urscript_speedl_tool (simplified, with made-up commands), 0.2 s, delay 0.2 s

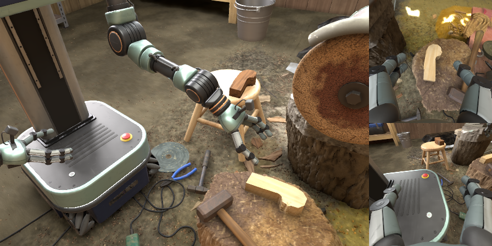R -410 540 578, 69 34 64, 67 0 -74, 122, tips 0 -70 145, 12 69 147, -12 69 147. L 184 541 534, 67 64 -36, -47 0 -88, 95, tips 0 56 146, 12 -56 146, -12 -56 146. Camera 950, -3 64 77, 100 5 0

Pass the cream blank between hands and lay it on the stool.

right: speedl(in_tool([-0.081, 0.002, 0.028, 0.00, 0.00, 0.00]), a=5)
right: rq_move(8)
right: set_thumb([0.000, 0.000, 0.000])
right: set_index([0.000, 0.000, 0.000])
right: set_middle([0.000, 0.000, 0.000])
left: speedl(in_tool([-0.072, -0.002, 0.057, 0.00, 0.00, 0.00]), a=5)
left: rq_move(64)
left: set_thumb([0.000, 0.000, 0.000])
left: set_index([0.000, 0.000, 0.000])
left: set_middle([0.000, 0.000, 0.000])
